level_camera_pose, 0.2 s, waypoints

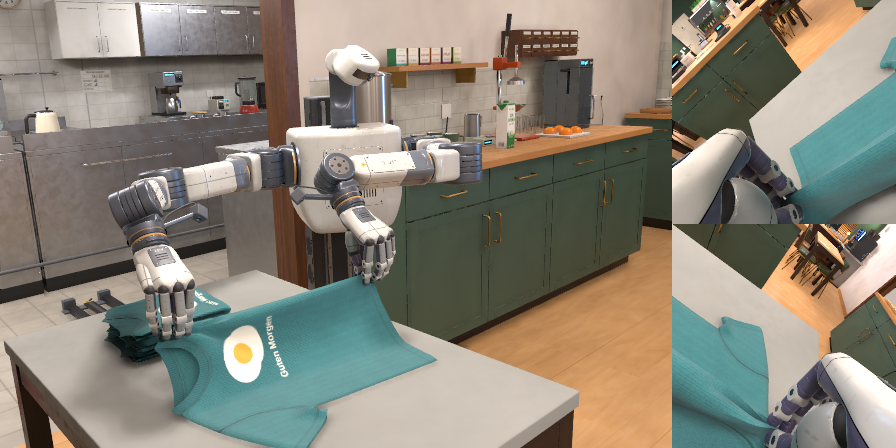R -261 395 938, 5 100 -8, 56 -9 -82, 1, tips 16 30 124, 21 46 124, 5 46 125, -12 47 122, -28 49 109. L 45 395 1149, 6 100 -7, -57 9 82, 0, tips 16 -32 123, 21 -46 124, 4 -43 123, -12 -46 122, -28 -49 109. Base. Camera 1313, -1 24 97, 100 4 0
R435599484505600492556491418001t500500500i500500500m500500500r500500500l500500500 L511599537506600493443509582000t500500500i500500500m500500500r500500500l500500500 B500500500

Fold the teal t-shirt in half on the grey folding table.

R438594483506599491557489419000t505540480i497479489m500489494 L514594536507599491443511581000t504461480i497522488m501507496r500499500
